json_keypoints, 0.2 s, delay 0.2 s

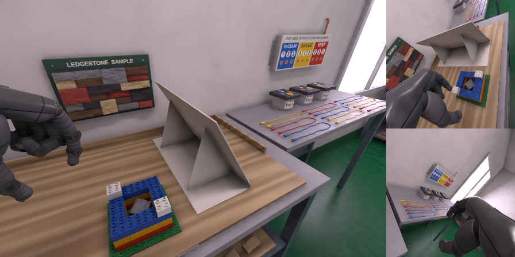R 451 -371 361, 49 -18 -85, 80 -30 52, 50, tips 15 15 124, 24 80 126, 6 80 125, -10 40 66, -21 39 60. L 332 198 273, 0 0 -100, -95 30 0, 30, tips 15 -16 125, 15 -78 125, 6 -44 74, -10 -40 66, -21 -39 59. Base. Camera 174 3 427, 88 4 -48, 4 -100 -1
{"right": {"points": [392.3, -349.6, 463.6, 422.8, -360.5, 342.8, 479.0, -381.5, 379.3], "thumb": [15.2, 14.5, 124.5], "index": [24.1, 79.8, 125.8], "middle": [6.1, 79.7, 125.5], "ring": [-10.2, 40.4, 65.9], "little": [-21.1, 38.7, 60.0]}, "left": {"points": [332.4, 198.1, 393.2, 308.4, 205.4, 273.3, 355.8, 190.3, 273.2], "thumb": [14.8, -16.0, 124.8], "index": [14.9, -77.6, 125.4], "middle": [6.4, -43.9, 73.9], "ring": [-10.3, -39.9, 66.4], "little": [-21.1, -39.4, 59.4]}, "base": [0.0, 0.0, 0.000]}

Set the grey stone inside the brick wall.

{"done": true}
